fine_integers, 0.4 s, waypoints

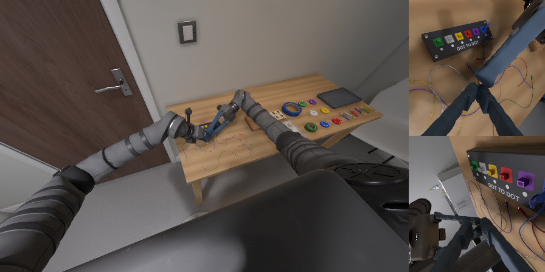R 486 -195 61, -38 85 -37, -10 -44 -89, 14. L 463 -170 51, 14 -58 -80, -56 -71 42, 0. Camera 89 -25 618, 56 -20 -80, -33 -94 0
48616,-19520,6102,-19757,-1461,4569,1401,46311,-17040,5113,24547,-7033,4173,0

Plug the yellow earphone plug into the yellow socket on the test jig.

49119,-18558,5229,-19762,-1464,4565,1400,46288,-17026,5106,24545,-7034,4171,0
